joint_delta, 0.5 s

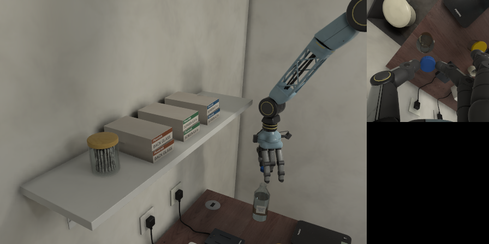R joints -6 51 -1 97 2 32 -141, 750 66 282, 0 0 -100, -82 57 0, 30, tips 0 -28 175, 30 95 176, 0 25 178, -30 94 176. Torso joints 737. Camera 141 1137 982, 67 -64 -39, -69 -72 0

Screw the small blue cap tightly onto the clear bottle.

R533508526482465503424485t500507498i500500500m500488496r500500500
